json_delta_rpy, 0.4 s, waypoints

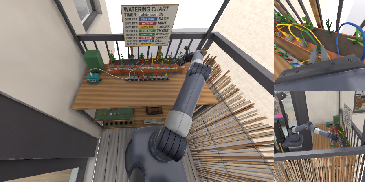R 760 -241 140, 59 49 -64, 63 -78 -1, 12. Base. Camera 14 149 697, 58 -3 -81, -4 -100 0

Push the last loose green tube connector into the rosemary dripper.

{"arm": {"position": {"x": -1.3, "y": -1.1, "z": 1.4}, "grip": 0.24}, "base": {"forward": -0.1, "left": 0.0, "turn_left": 0.0}}
